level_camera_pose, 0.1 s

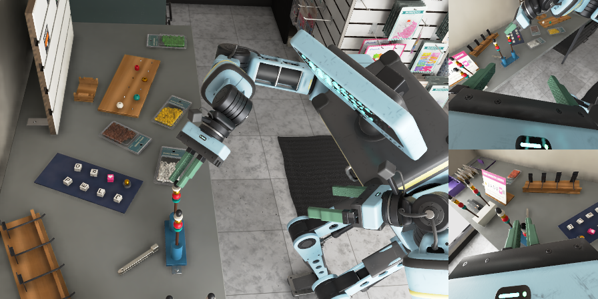R -11 838 696, -52 57 -64, -78 0 63, 12. L 294 760 601, -76 50 43, 61 30 74, 110. Base. Camera 1832, 8 72 69, 99 -11 0
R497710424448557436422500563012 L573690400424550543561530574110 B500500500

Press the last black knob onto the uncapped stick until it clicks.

R497713424448558437422500563000
